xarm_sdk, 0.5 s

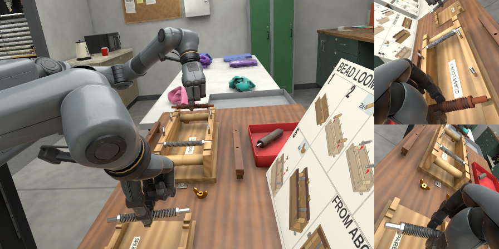R 549 -305 72, -1 -1 -100, 22 98 -1, 3, tips 15 32 123, 24 57 125, 6 44 67, -13 40 59. L 581 196 109, 0 1 -100, -29 96 1, 1, tips 15 -34 123, 25 -59 125, 6 -44 66, -13 -41 58. Camera 686 -702 370, -14 93 -34, 99 11 -10
right.set_servo_cartesian([548.9, -304.6, 71.7, -179.6, -0.2, 167.2])
right.set_gripper_position(22)
right.move_thumb(15.4, 31.5, 123.3)
right.move_index(24.4, 56.8, 125.0)
right.move_middle(5.6, 44.2, 66.9)
right.move_ring(-13.3, 40.2, 59.1)
left.set_servo_cartesian([580.9, 195.9, 109.0, 179.5, 0.0, -163.1])
left.set_gripper_position(10)
left.move_thumb(15.2, -33.9, 123.1)
left.move_index(24.6, -59.1, 124.6)
left.move_middle(5.6, -44.1, 66.0)
left.move_ring(-13.4, -41.1, 57.8)

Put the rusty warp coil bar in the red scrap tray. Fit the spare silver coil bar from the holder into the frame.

right.set_servo_cartesian([549.1, -302.6, 79.9, -179.6, -0.3, 167.2])
right.set_gripper_position(0)
right.move_thumb(18.4, 44.1, 119.7)
right.move_index(23.4, 44.3, 119.9)
right.move_middle(5.6, 45.2, 63.8)
right.move_ring(-13.2, 41.1, 57.8)
left.set_servo_cartesian([582.6, 194.2, 116.8, 179.5, -0.1, -162.6])
left.set_gripper_position(0)
left.move_thumb(18.3, -46.8, 119.2)
left.move_index(23.6, -46.3, 119.7)
left.move_middle(5.6, -44.1, 63.8)
left.move_ring(-13.2, -41.2, 57.5)
